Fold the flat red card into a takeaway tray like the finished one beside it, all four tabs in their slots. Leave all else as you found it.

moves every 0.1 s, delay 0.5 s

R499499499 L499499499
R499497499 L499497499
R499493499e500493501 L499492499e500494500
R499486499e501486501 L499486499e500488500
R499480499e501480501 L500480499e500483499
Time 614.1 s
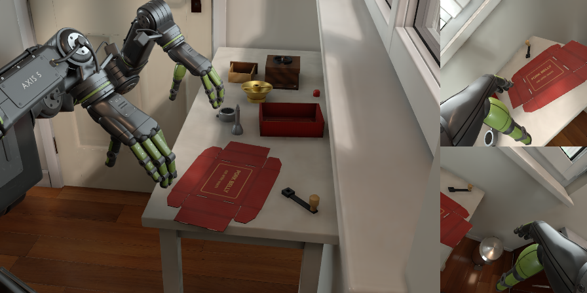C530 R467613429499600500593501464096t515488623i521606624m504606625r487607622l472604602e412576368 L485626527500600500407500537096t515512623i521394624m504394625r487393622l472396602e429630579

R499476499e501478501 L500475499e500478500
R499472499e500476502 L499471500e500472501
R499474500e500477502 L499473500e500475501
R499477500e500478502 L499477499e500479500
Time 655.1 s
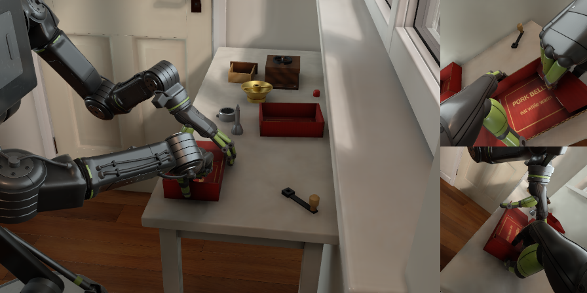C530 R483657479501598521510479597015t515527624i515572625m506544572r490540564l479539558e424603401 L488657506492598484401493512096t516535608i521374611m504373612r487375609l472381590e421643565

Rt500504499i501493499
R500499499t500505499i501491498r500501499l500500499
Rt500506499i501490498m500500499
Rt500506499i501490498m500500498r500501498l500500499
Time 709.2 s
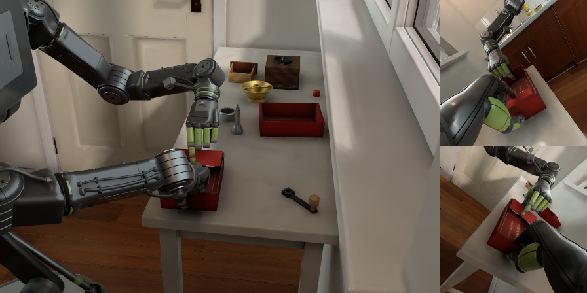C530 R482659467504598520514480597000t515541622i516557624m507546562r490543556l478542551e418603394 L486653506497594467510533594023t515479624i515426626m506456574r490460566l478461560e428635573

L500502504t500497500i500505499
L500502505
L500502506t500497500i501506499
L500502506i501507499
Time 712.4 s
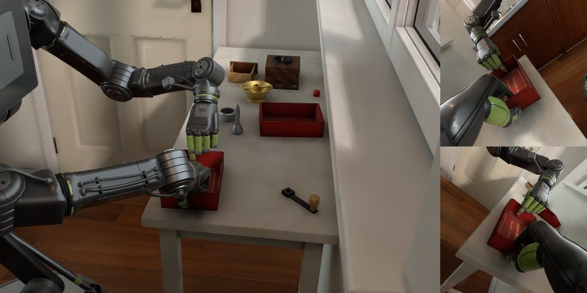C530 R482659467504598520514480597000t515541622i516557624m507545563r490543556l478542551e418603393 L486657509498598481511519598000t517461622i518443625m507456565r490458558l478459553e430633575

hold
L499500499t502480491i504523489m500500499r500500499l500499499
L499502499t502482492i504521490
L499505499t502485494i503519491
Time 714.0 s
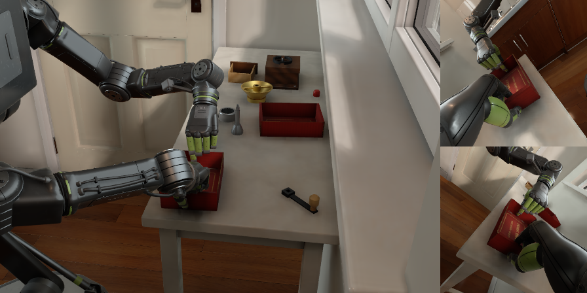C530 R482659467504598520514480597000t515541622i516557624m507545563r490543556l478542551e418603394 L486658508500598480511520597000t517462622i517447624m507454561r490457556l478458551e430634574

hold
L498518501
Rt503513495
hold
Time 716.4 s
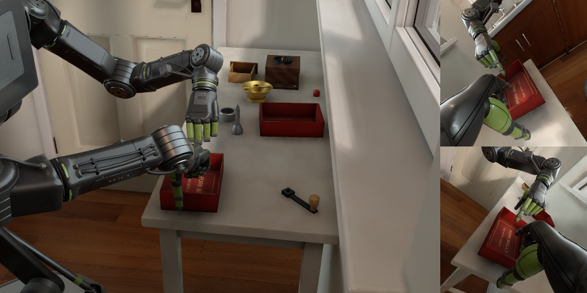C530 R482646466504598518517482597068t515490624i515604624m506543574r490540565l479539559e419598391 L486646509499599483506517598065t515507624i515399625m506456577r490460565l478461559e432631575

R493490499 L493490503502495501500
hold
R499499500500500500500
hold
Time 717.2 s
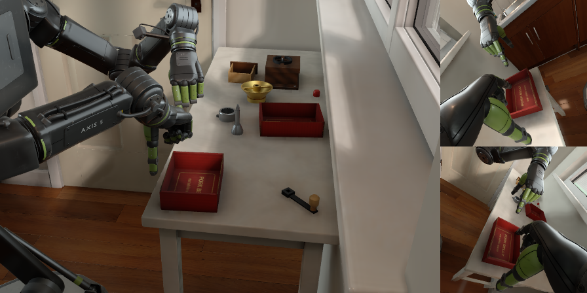C530 R473626464502600508530491595071t515488623i515606624m506543574r490540566l479539559e415582383 L477626514500600491488509599072t515512623i515395624m506456575r490460566l479461559e434626582

hold
hold
hold
hold
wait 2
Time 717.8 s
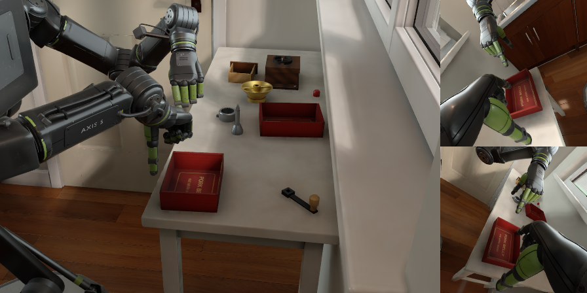C530 R473626464502600508530491595071t515488623i515606624m506543574r490540566l479539559e415582383 L477626514500600491489509599072t515512623i515395624m506456575r490460566l479461559e434626582

hold
hold
hold
hold
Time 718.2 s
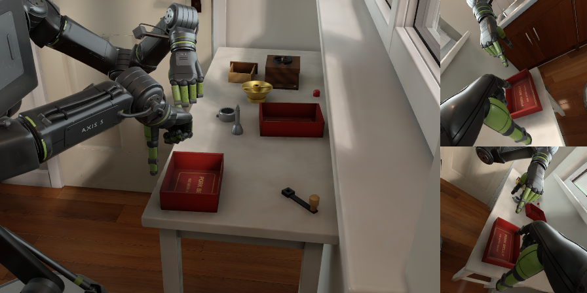C530 R473626464502600508530491595071t515488623i515606624m506543574r490540566l479539559e415582383 L477626514500600491489509599072t515512623i515395624m506456575r490460566l479461559e434626582

hold
hold
hold
hold
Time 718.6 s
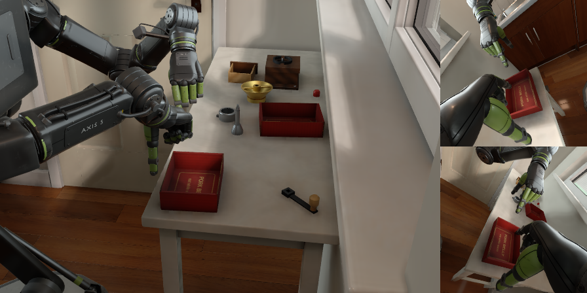C530 R473626464502600508530491595071t515488623i515606624m506543574r490540566l479539559e415582383 L477626514500600491489509599072t515512623i515395624m506456575r490460566l479461559e434626582

done
